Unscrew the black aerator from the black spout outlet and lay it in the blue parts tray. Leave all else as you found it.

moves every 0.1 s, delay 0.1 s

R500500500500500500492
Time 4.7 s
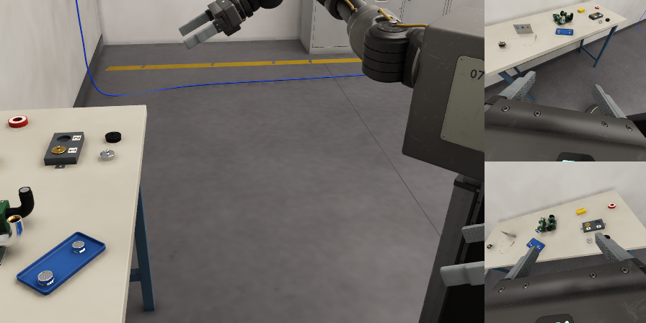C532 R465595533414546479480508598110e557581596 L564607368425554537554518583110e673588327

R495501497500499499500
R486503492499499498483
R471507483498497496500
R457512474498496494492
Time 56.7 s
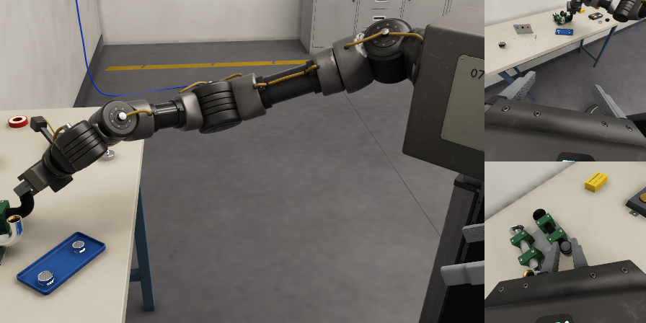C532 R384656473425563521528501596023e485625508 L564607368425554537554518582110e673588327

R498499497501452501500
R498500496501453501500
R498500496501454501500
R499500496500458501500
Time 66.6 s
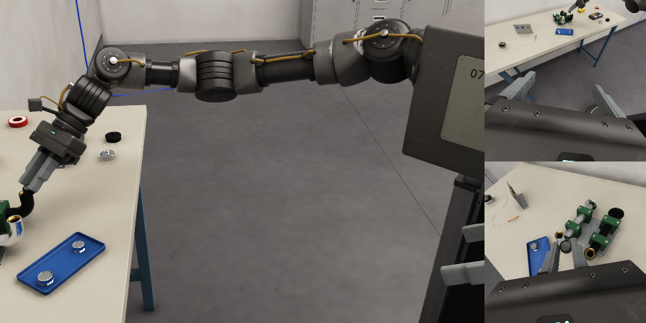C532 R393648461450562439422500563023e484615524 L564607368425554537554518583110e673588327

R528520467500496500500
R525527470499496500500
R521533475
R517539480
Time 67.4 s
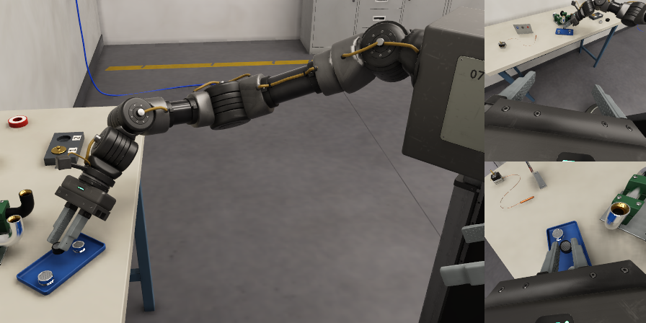C532 R409670441455562436418500558023e490632523 L564607368425554537554518583110e673588327

R501511500
R501506500
R500503500
hold
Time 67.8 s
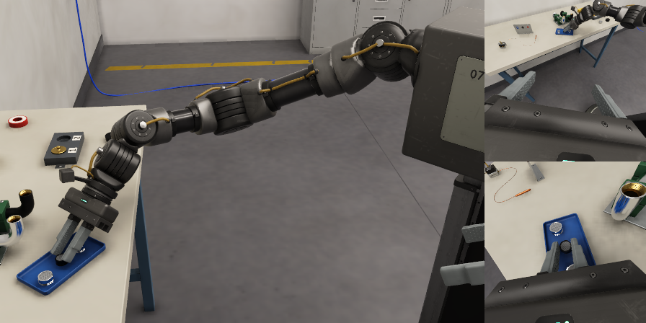C532 R410675441455562436418500558023e491635523 L564607368425554537554518583110e673588327

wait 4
R500500501
hold
hold
hold
R500500500500500500511
hold
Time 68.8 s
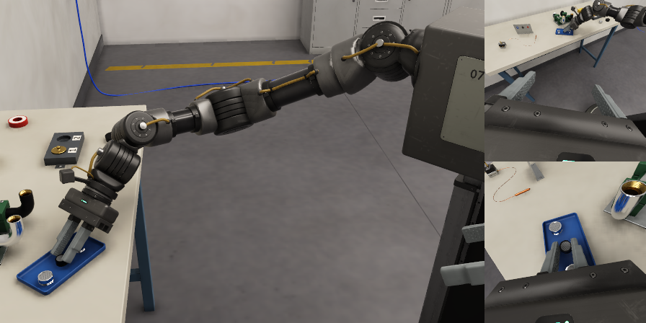C532 R409676441455561436418500558023e491635523 L564607368425554537554518583110e673588327

hold
hold
hold
hold
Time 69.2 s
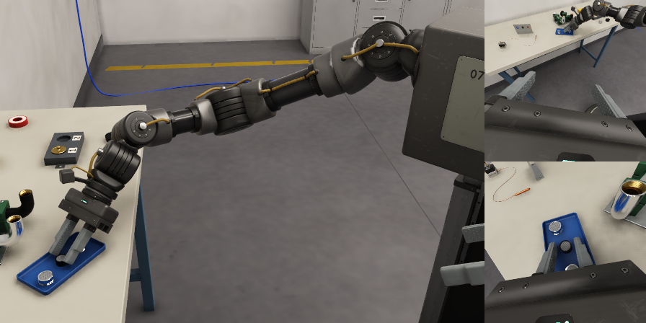C532 R409676441455562436418500558034e491635523 L564607368425554537554518583110e673588327

R501497500
R501490501
R501480501
R501465502e495488504
R503454503500500500532e493483505
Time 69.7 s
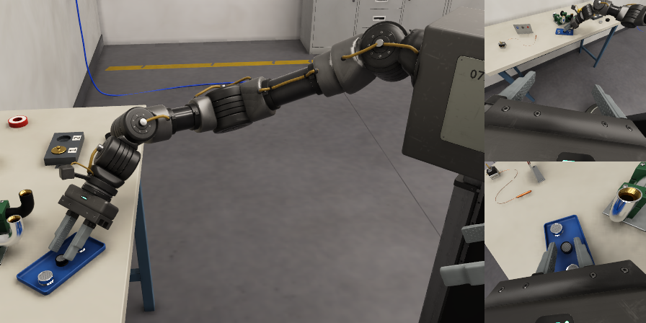C532 R410672442455561436418500558034e491633524 L564607368425554537554518583110e673588327

R504445507e492478508
R507442509501500500540e492475510
R508444511500500500540e493475511
R509452511500499500540e494477509
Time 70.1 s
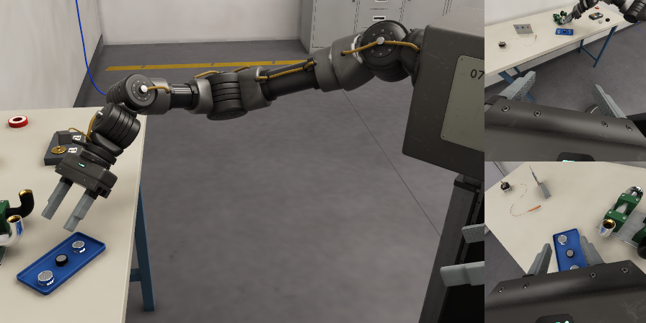C532 R411653444454562436418500558062e488626527 L564607368425554537554518583110e673588327

R507466510500499499534
R504477507
R502489503
R501496501
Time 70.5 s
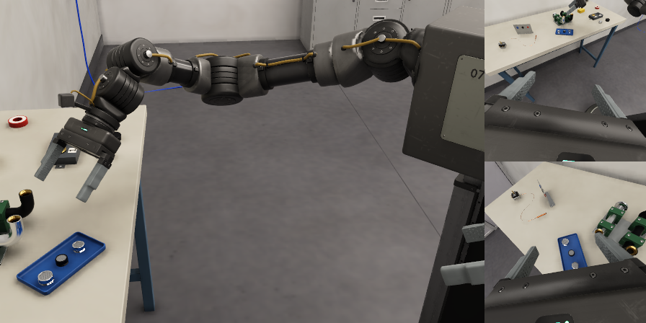C532 R414638448455562436418500557110e486619530 L564607368425554537554518583110e673588327

hold
hold
hold
hold
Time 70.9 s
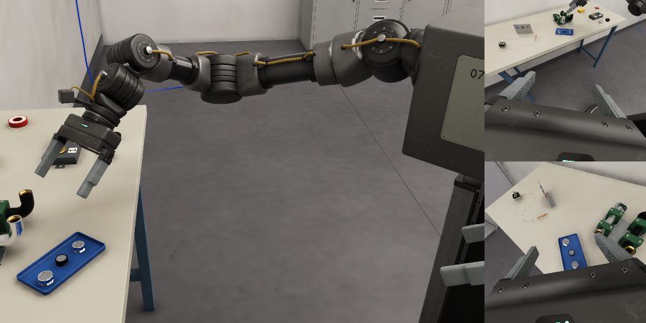C532 R414637448455562436418500557110e486618530 L564607368425554537554518583110e673588327

hold
hold
hold
hold
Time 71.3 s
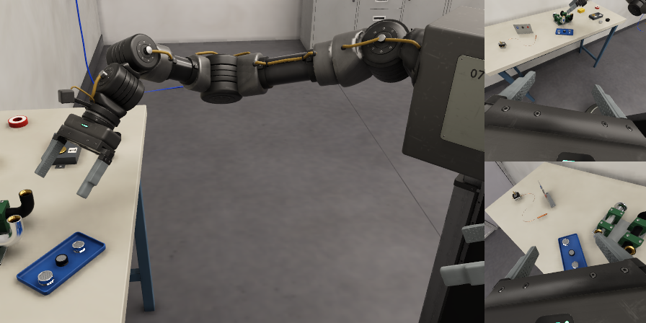C532 R414637448455562436418500557110e486618530 L564607368425554537554518583110e673588327

done
